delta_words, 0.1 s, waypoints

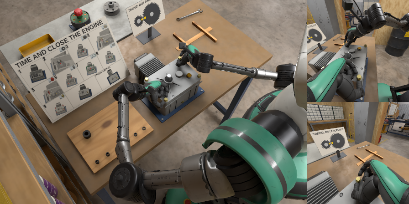R 117 922 756, -53 82 20, 35 0 93, 11, tips 18 28 106, 17 66 107, 6 43 73, -10 40 65, -21 39 58. L 54 925 542, 54 82 -21, -36 0 -93, 11, tips 18 -28 107, 17 -66 108, 7 -43 74, -10 -40 63, -21 -38 57. Base. Camera 1926, 0 87 50, 100 0 0

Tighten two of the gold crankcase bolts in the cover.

R right 2 near 2 tipnear 1 ccw 34 open 1t501500500i500500500m500500500r500500501l500500501 L right 1 down 1 near 2 ccw 34 open 1i500499500m500500500r500500504l500500502 B500500500
